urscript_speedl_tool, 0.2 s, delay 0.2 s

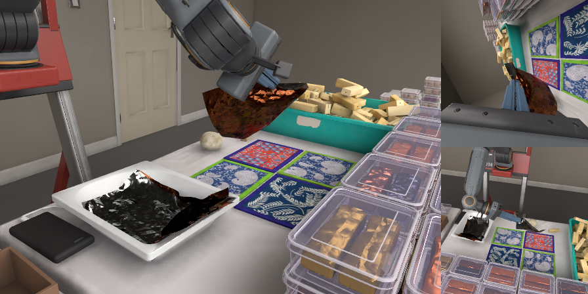R 115 118 745, 43 36 83, -49 86 -12, 2. Camera 352, 1 34 94, 100 -4 0

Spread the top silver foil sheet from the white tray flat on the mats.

speedl(in_tool([0.025, 0.005, 0.111, -0.09, -0.30, -0.11]), a=5)
rq_move(246)
